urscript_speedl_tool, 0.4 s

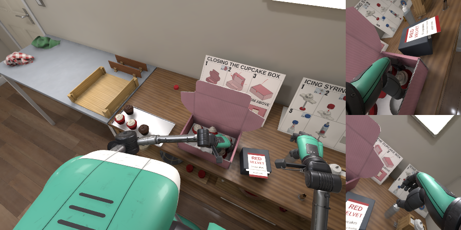R 416 674 343, 14 90 41, 29 -44 85, 34, tips 15 23 125, 21 71 125, 4 71 125, -12 72 122, -28 74 110. L 180 870 420, 0 100 -1, -92 -1 -39, 63, tips 15 -8 124, 24 -85 125, 6 -86 125, -10 -41 65, -22 -39 59. Base. Camera 913, -5 79 61, 100 7 0

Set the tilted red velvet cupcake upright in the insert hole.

speedl(in_tool([0.000, 0.000, 0.000, 0.00, 0.00, 0.00]), a=5) # right
rq_move(165) # right
set_thumb([0.000, 0.000, 0.000]) # right
set_index([0.000, 0.000, 0.000]) # right
set_middle([0.000, 0.000, 0.000]) # right
set_ring([0.000, 0.000, 0.000]) # right
set_little([0.000, 0.000, 0.000]) # right
speedl(in_tool([-0.013, 0.000, -0.145, -0.01, -0.01, 0.02]), a=5) # left
rq_move(82) # left
set_thumb([0.000, 0.004, 0.000]) # left
set_index([0.000, -0.008, 0.000]) # left
set_middle([0.000, -0.004, 0.000]) # left
set_ring([0.000, 0.001, 0.003]) # left
set_little([0.000, 0.000, 0.000]) # left
set_base([0.000, 0.000, 0.000])
